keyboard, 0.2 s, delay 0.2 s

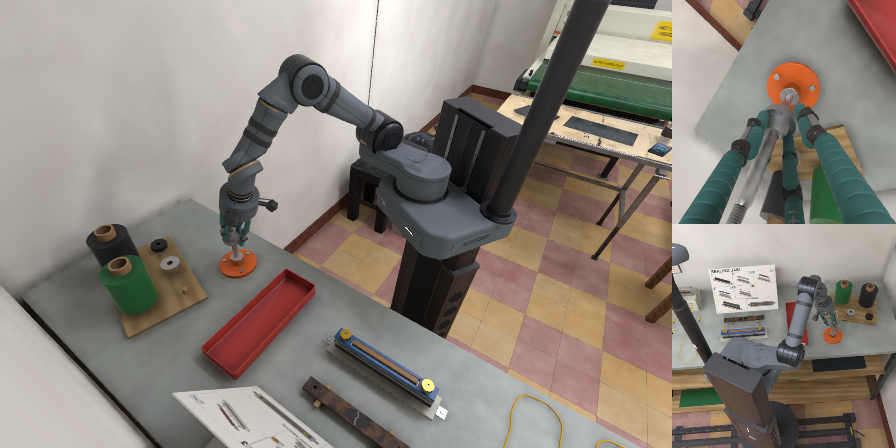R -279 707 744, -26 95 20, 75 33 -58, 42. Base. Camera 847, 2 66 75, 100 -3 0

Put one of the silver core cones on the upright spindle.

> f23 w1 x40
